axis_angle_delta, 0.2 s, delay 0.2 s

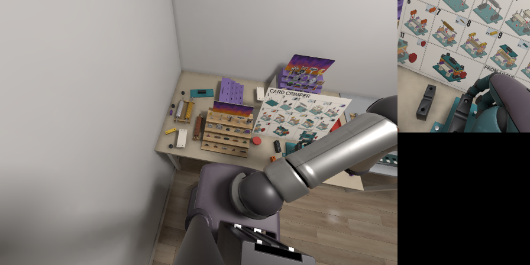R 363 -329 104, -2 36 -93, 100 0 -2, 45, tips 14 5 124, 15 87 125, 6 45 63, -11 42 56, -22 41 51. Base. Camera 2 163 881, 42 8 -90, 19 -98 0

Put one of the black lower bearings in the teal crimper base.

position: 0.0 0.0 -5.2; rotation: 0.77 0.54 0.34 0.1; gripper: 3.0; thumb: 0.2 1.8 -0.1; index: 0.1 -1.7 -0.1; middle: 0.0 0.0 0.0; ring: 0.0 0.0 0.0; little: 0.0 0.0 0.0
base: 0.0 0.0 0.0
